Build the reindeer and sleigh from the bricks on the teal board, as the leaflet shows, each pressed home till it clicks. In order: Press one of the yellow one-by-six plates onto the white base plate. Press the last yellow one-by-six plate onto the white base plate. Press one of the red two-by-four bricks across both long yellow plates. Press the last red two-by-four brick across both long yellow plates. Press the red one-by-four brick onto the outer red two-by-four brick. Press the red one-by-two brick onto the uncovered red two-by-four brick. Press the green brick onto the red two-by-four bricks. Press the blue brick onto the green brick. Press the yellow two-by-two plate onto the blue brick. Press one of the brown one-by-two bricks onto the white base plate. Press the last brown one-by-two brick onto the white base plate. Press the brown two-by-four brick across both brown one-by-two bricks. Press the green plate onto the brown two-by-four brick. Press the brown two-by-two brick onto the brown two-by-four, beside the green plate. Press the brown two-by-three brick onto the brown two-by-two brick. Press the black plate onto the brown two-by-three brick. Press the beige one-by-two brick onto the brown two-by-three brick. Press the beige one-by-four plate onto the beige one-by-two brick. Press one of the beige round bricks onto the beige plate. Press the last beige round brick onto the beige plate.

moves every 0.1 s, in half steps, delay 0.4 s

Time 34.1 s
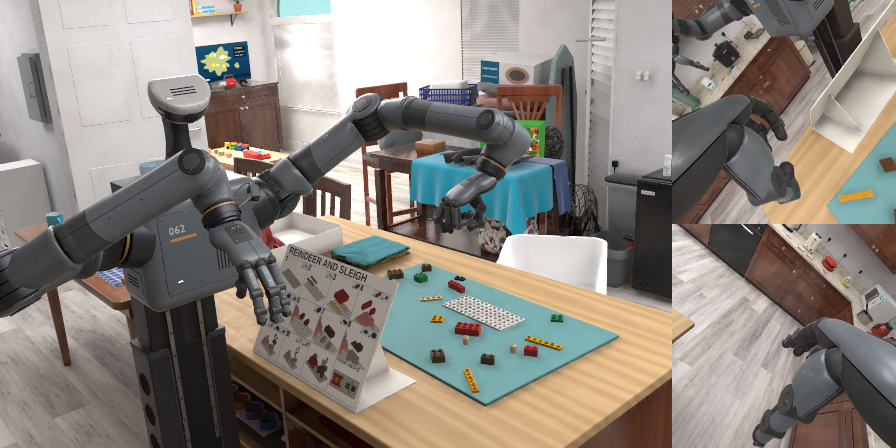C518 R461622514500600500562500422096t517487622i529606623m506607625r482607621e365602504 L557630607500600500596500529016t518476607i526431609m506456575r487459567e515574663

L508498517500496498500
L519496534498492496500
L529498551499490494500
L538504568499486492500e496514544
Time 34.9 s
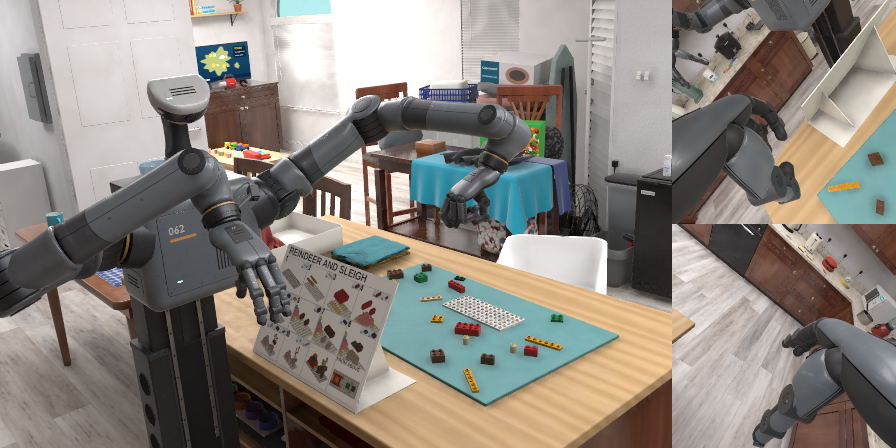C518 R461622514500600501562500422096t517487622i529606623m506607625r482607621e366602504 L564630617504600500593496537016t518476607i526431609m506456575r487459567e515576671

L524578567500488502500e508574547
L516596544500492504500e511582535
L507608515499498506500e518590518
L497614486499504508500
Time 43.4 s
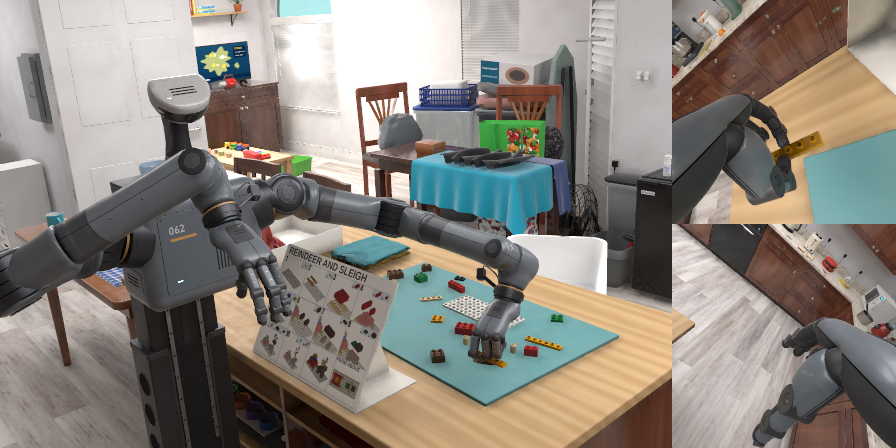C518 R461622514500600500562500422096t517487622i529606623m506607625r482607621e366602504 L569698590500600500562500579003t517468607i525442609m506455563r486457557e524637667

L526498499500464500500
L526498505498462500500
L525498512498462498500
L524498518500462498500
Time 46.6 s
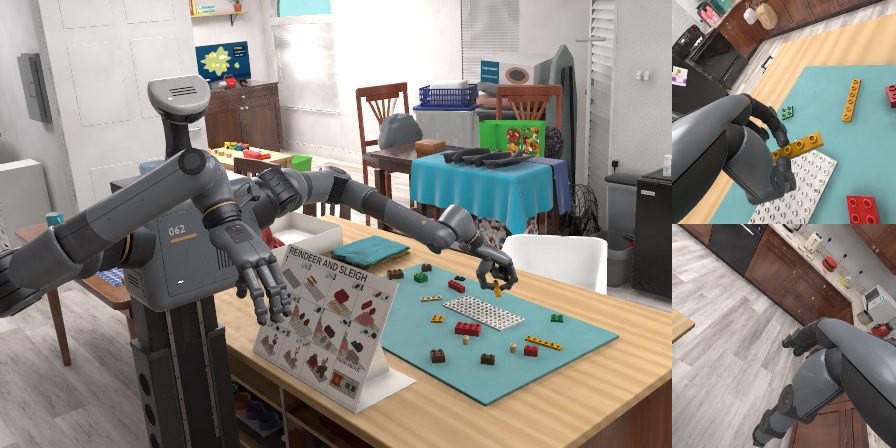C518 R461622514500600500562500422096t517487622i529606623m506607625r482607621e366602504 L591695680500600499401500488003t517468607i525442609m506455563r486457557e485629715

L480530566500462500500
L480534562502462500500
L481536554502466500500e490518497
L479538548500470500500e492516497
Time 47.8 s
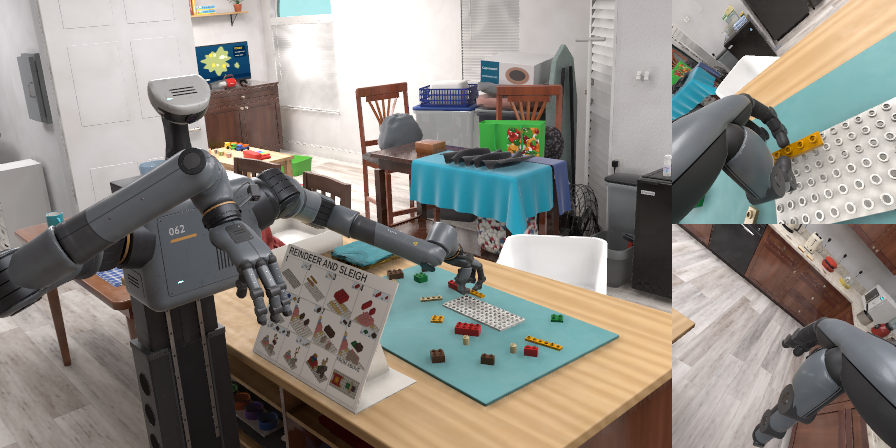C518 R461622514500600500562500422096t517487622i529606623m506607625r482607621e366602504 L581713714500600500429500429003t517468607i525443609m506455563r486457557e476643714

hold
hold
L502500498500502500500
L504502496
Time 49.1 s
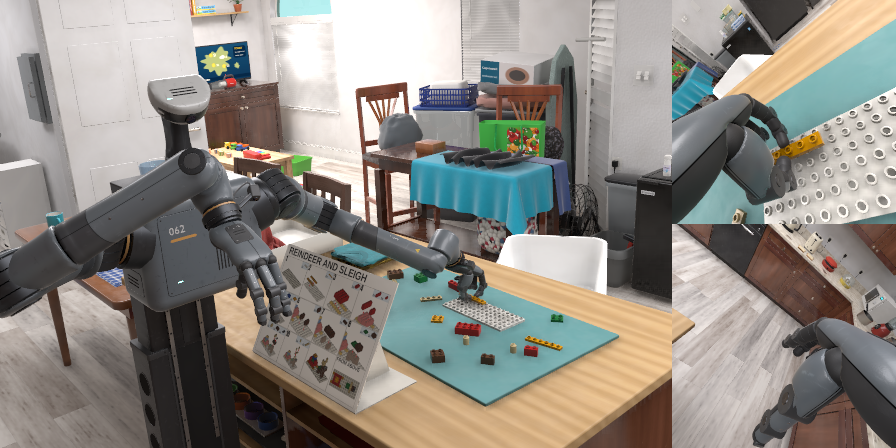C518 R461622514500600500562500422096t517487622i529606623m506607625r482607621e366602504 L582718713500600500428500430003t517468607i525443609m506455563r486457557e477645712

L500502500
L500504500500502500500
L500506500
L498508500
L498512500
hold
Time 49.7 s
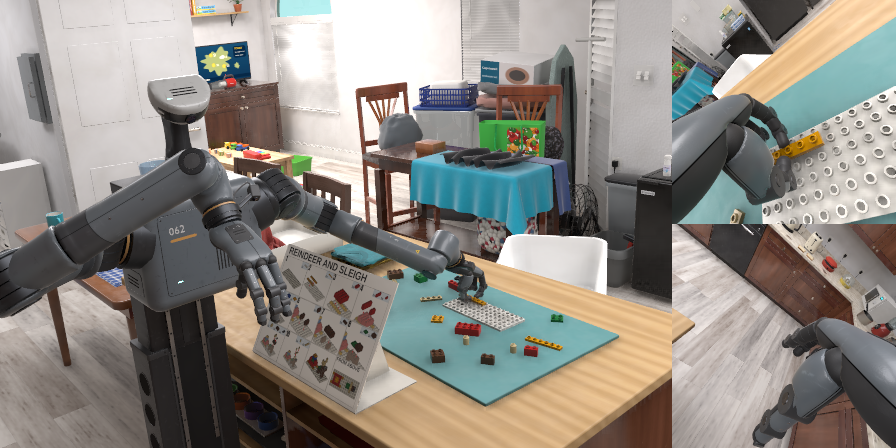C518 R461622514500600500562500422096t517487622i529606623m506607625r482607621e366602504 L582719713500600500428500431003t517468607i525443609m506455563r486457557e477646712

hold
L498506500
L498502500
L498500500
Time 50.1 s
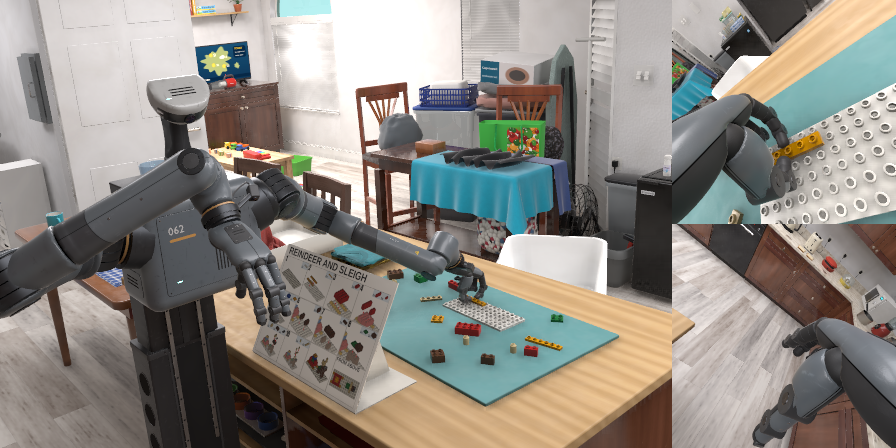C518 R460622514500600501562500422096t517487622i529606623m506607625r482607621e366602504 L582719713501600500428501431003t517468607i525443609m506455563r486457557e477646711

hold
hold
Lt502492497i499509494
L500500500t499500500i500501500
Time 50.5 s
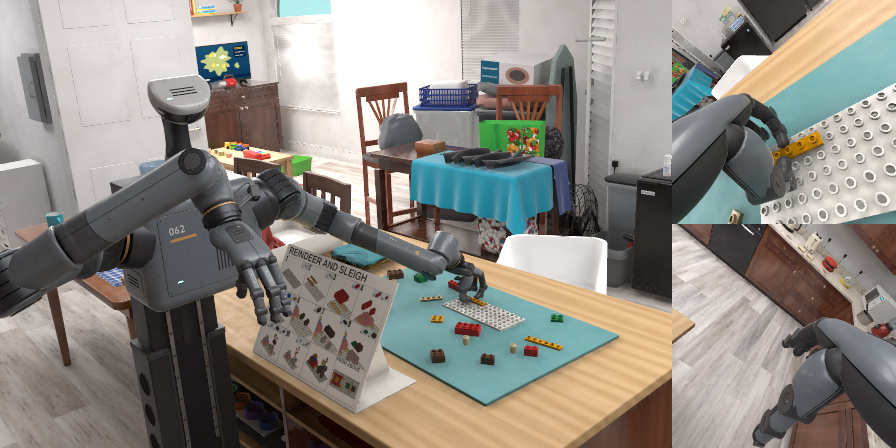C518 R461622514500600500562500422096t517487622i529606623m506607625r482607621e366602504 L582719713500600500428500431003t517468607i525443609m506455563r486457557e477646712

Lt500501500i500499500
Lt500502500i500498500
Lt500503500i500497500
Lt500503500i500497500
Lt500504500i500495500
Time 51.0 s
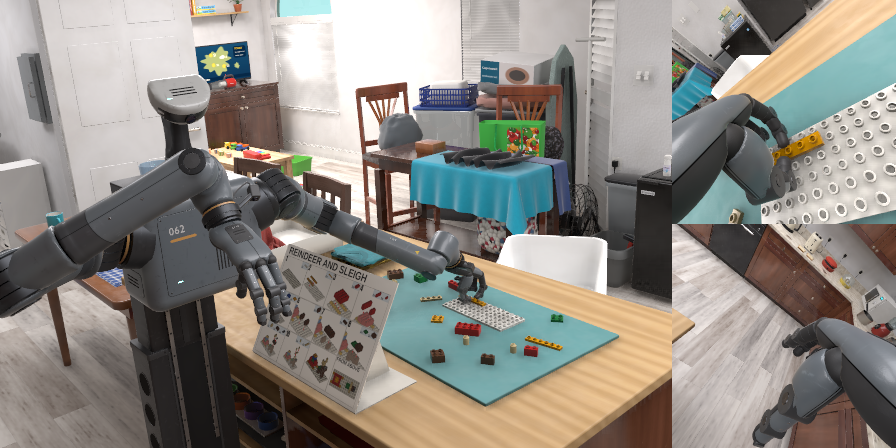C518 R461622514500600500562500422096t517487622i529606623m506607625r482607621e366602504 L582719713500600500428500431004t517469608i525443609m506455563r486457557e477646712

Lt500501500
Li500496500
Li500499500
hold
hold
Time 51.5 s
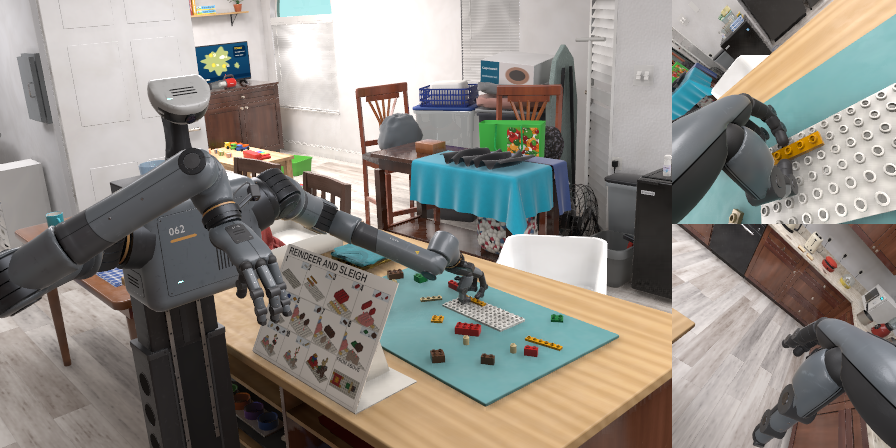C518 R461622514500600500562500422096t517487622i529606623m506607625r482607621e366602504 L582719713500600500428500431010t517473607i525438609m506455563r486457557e477646712

L500496500i500501500
L498490500
L498486498i500499500m500501504r500501503
L498488498t500499500i500499500m500501507r500501505
L498492498m500502507r500501505
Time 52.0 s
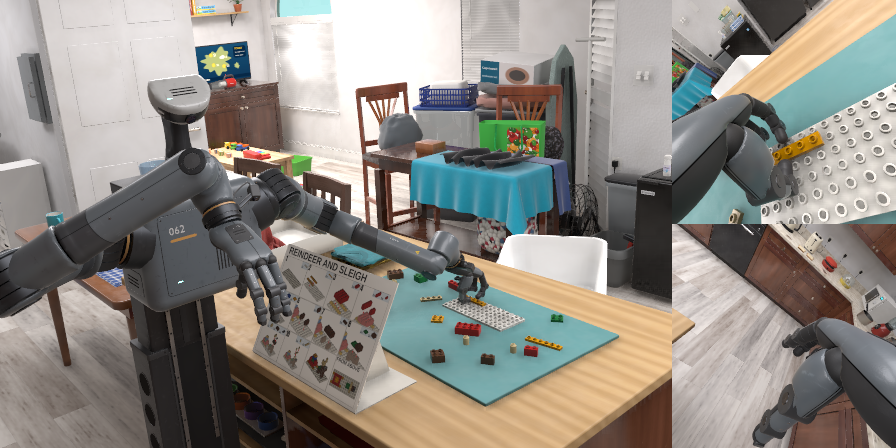C518 R461622514500600500562500422096t517487622i529606623m506607625r482607621e366602504 L582719713500600500428500431010t517473608i525436609m506455563r486457557e477646712

Lm500500506r500501505e502492502
Lm500500504r500501505
Lm500499503
hold
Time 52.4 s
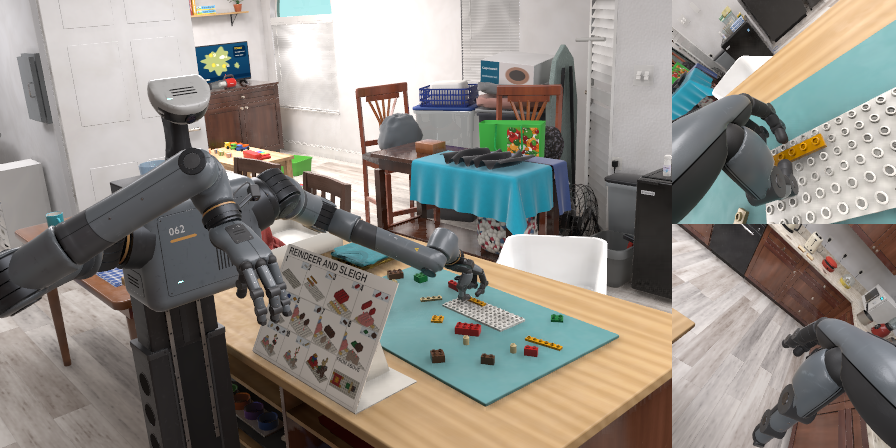C518 R461622514500600500562500422096t517487622i529606623m506607625r482607621e366602504 L581716713500600500428500431009t517472608i526436609m506457570r487459561e476645712

Lt500496500i499505500m500500501r500500501
hold
Lt500496500i499505500
Li499505500
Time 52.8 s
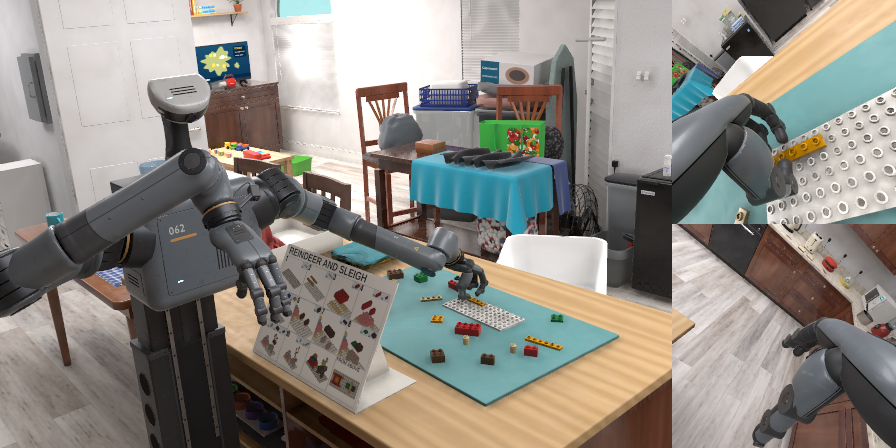C518 R461622514500600500562500422096t517487622i529606623m506607625r482607621e366602504 L581716713500600500428500431009t517472608i526436609m506456574r487460566e477644712

Li499505500
Lt500498500i499505500
Lt500497500i499505500
Lt500496500i500504500
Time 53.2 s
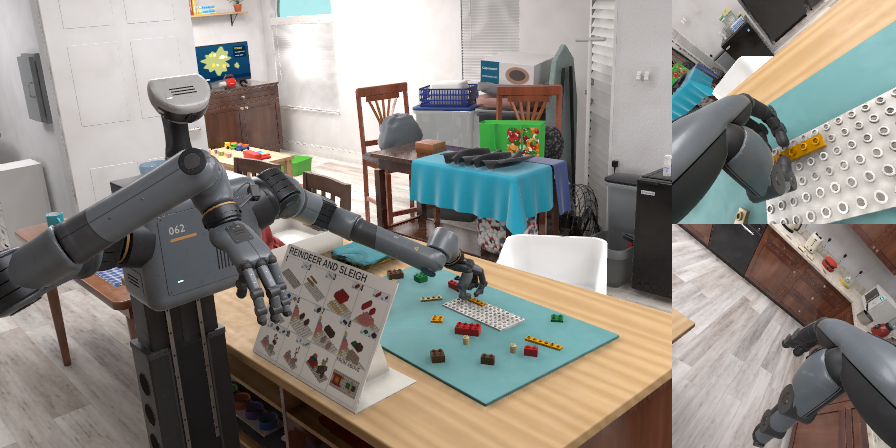C518 R461622514500600500562500422096t517487622i529606623m506607625r482607621e366602504 L581716712500600500428500431002t517468608i525441609m506456575r487460567e476644712

Lt500496500
Lt500495500
Lt500496500
Lt500498499i500501499
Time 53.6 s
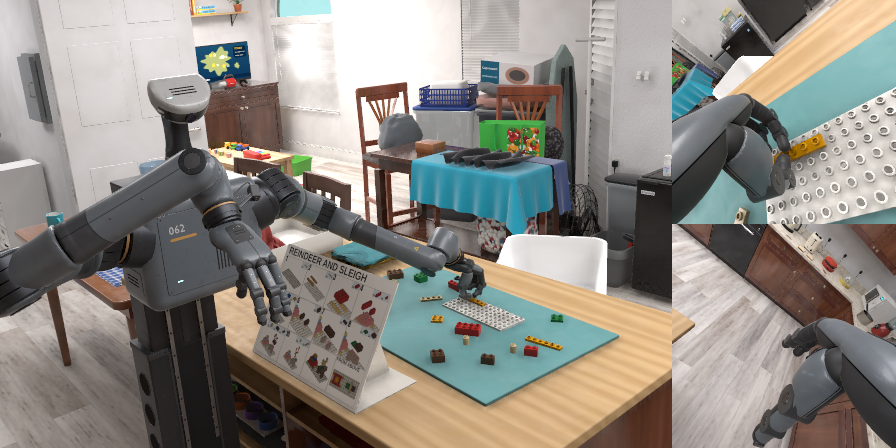C518 R461622514500600500562500422096t517487622i529606623m506607625r482607621e366602504 L581716712500600500428500431000t517465608i524448609m506456575r487460567e476644712

Lt501498498i500503498r500500499
L500504500m500500497r500500497
L500510500
L500516500m500500497r500500497
L498524500m500500497r500500498
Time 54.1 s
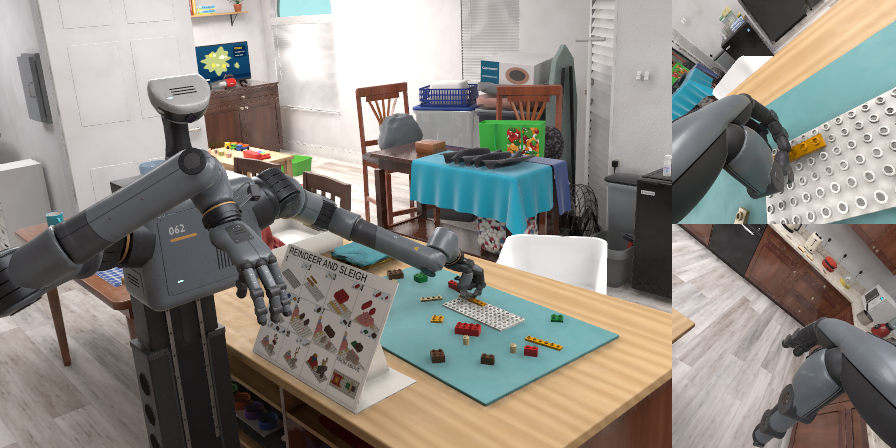C518 R461622514500600500562500422096t517487622i529606623m506607625r482607621e366602504 L581716712500600500428500431000t517461608i524449609m506456575r487460567e476644712

L496532500t501496499i500504499r500499498
L496538500t501493498i499507497m500500497r500500497
L496542500t501493498m500500497r500500497
R508500503 L496546498m500500497r500500497
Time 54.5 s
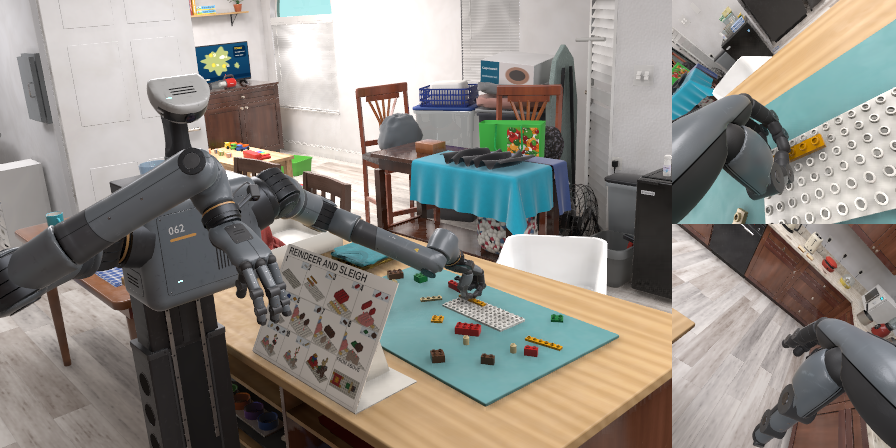C518 R460622514500600500562500422096t517487622i529606623m506607625r482607621e366602504 L582717713501600500428501431000t517461606i524450608m506456571r487459563e477645712

R510500503 Lm500500497
L496536498m500500497r500499498
L498520498m500499498
L498506498m500499498
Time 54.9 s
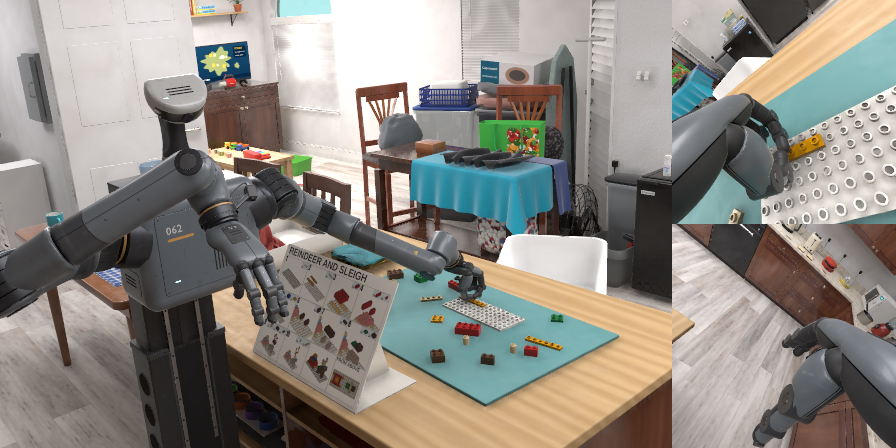C518 R459622513501600501562500422096t517487622i529606623m506607625r482607621e366602504 L582718713502600500428502431000t517460605i524450606m506456567r487459560e477646711

L498496498r500499499
L498492498
hold
L496496502e502492504
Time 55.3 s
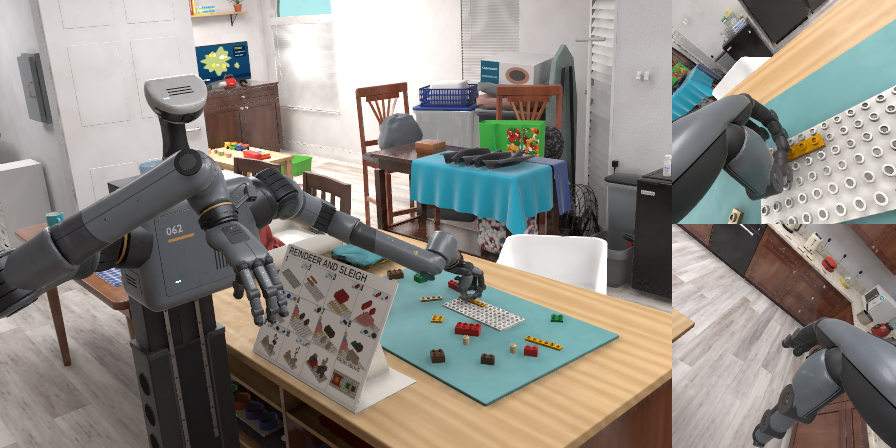C518 R460622514500600500562500422096t517487622i529606623m506607625r482607621e365602504 L582718713501600500428501431000t517460606i524450607m506456564r487458557e477646712

R500500500
hold
hold
Lt502496499i500503498m500499499r500499498
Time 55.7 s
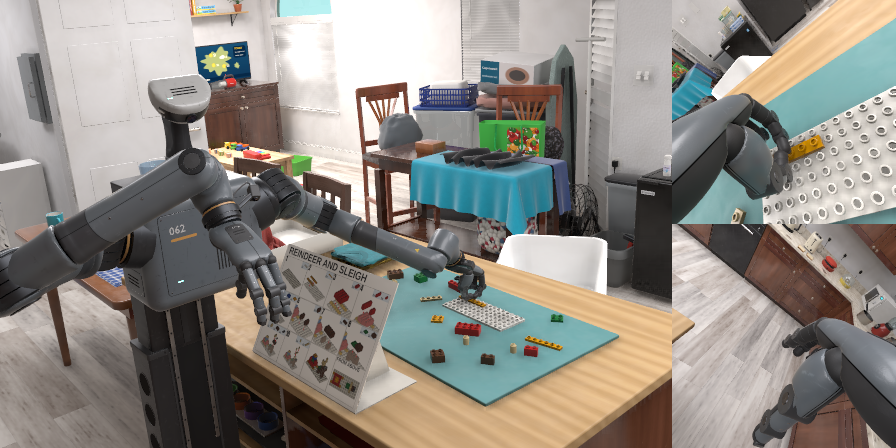C518 R461622514500600500562500422096t517487622i529606623m506607625r482607621e365602504 L582717712500600500428500431000t516460607i524451608m506455563r486457557e477645712

Lt501500500i500500499m500500501r500500499
L500494498m500501503r500501502
L503484492i500501499m500501504r500502504
L508474481500498500500m500501503r500501504
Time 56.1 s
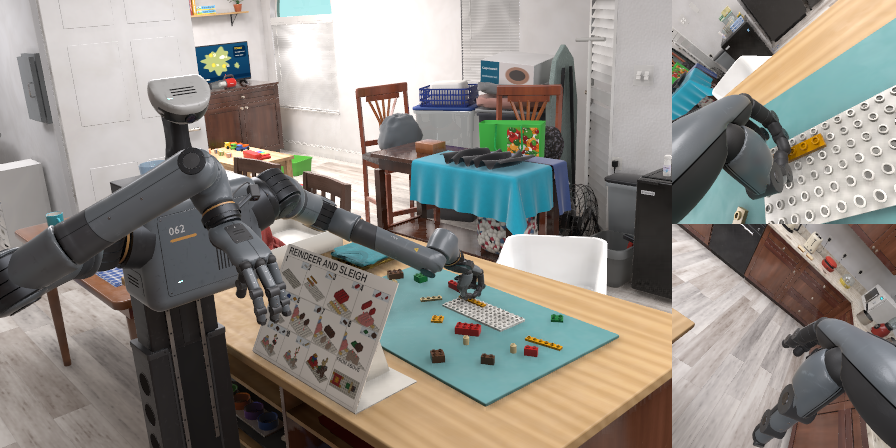C518 R461622514500600500562500422096t517487622i529606623m506607625r482607621e365602504 L581717712500600500428500431000t516460607i524451608m506455563r486457557e476644712

L520470460500494500500m500500502
L525476450500494500500m500500502r500500502
R500500498 L517488466
L505496488
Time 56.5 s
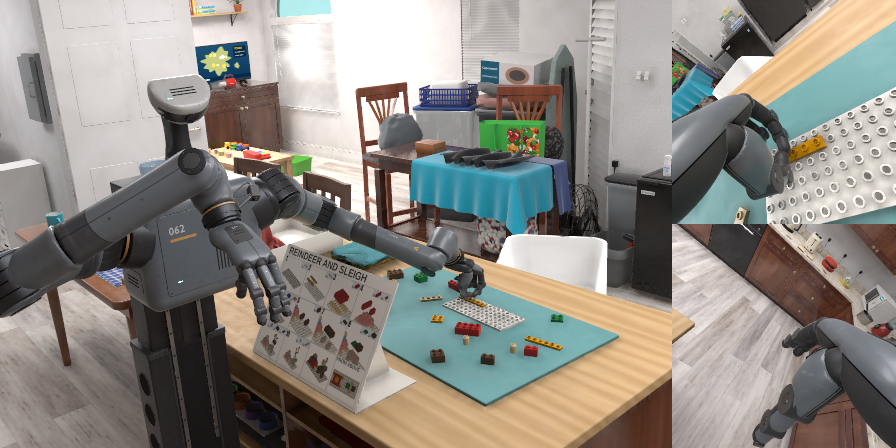C518 R461622514500600500562500422096t517487622i529606623m506607625r482607621e366602504 L581715712500600500428500431000t517461607i524450608m506456566r487458558e477644713

hold
hold
hold
hold
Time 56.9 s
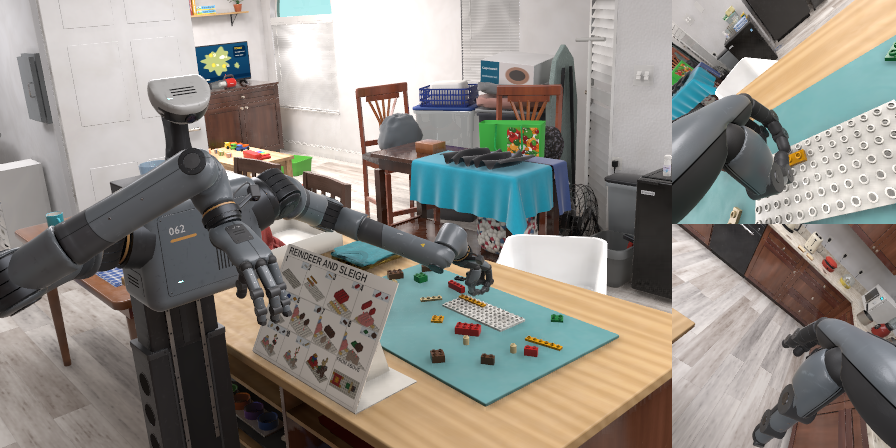C518 R461622513500600501562500422096t517487622i529606623m506607625r482607621e366602504 L586710703500600500430500428000t517461607i524450608m506456568r487459561e481645710

L500502498
hold
hold
hold
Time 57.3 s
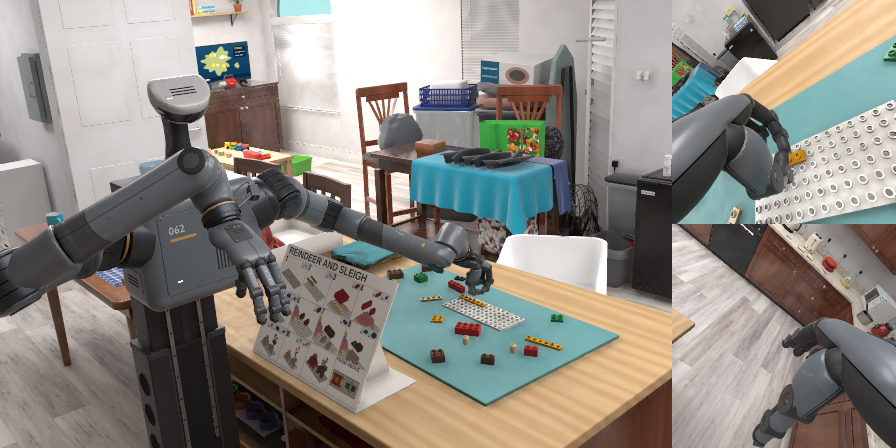C518 R461622514500600500562500422096t517487622i529606623m506607625r482607621e366602504 L585710704500600500430500429000t517461607i524450608m506456568r487459561e481645711

Le509474509
Le518444518
L502498500e525430516
L502498500e527430511
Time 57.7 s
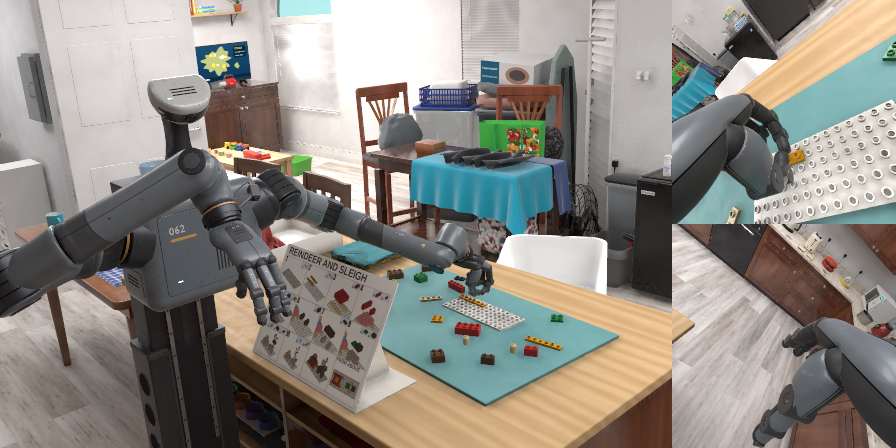C518 R461622514500600500562500422096t517487622i529606623m506607625r482607621e366602504 L586710703500600500430500429000t517461607i524450608m506456568r487459561e481645710

Le530428505
R500500500 Le530430499
L500498498e529430493
Le521450492
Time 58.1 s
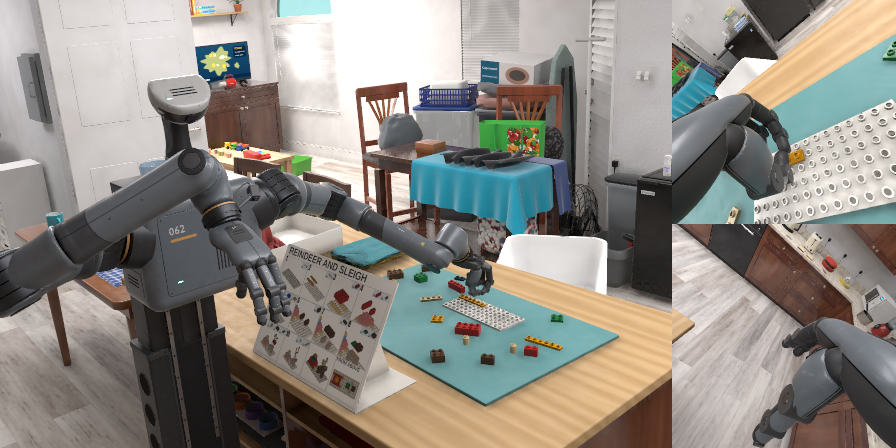C518 R461622514500600500562500422096t517487622i529606623m506607625r482607621e366602504 L586710703500600500430500429000t517461607i524450608m506456568r487459561e486631714

hold
hold
hold
hold
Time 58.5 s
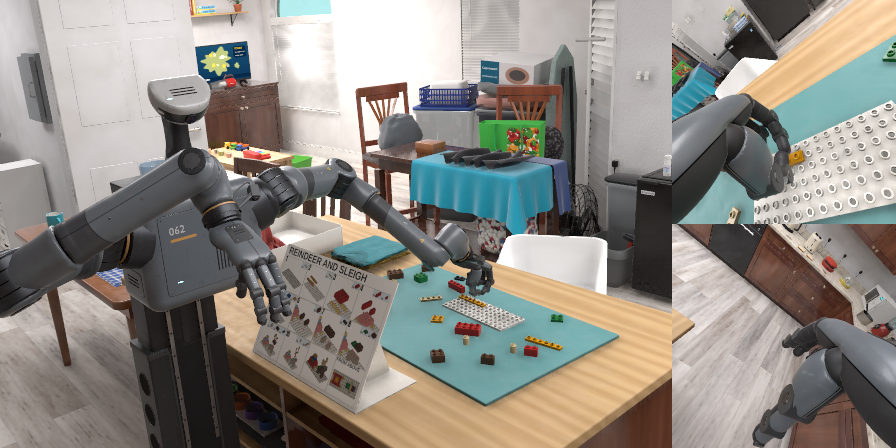C518 R461622514500600500562500422096t517487622i529606623m506607625r482607621e366602504 L585710703500600500430500428000t517461607i524450608m506456568r487459561e492620713

L505490488e500512500
L512482475500498498500t500502499i500498500m500500501r500501501e496522500
L522482456500494498500t500508502i501490501m500500504r500501503
L530488437500494500500t500512501i501484501m500500505r500501505
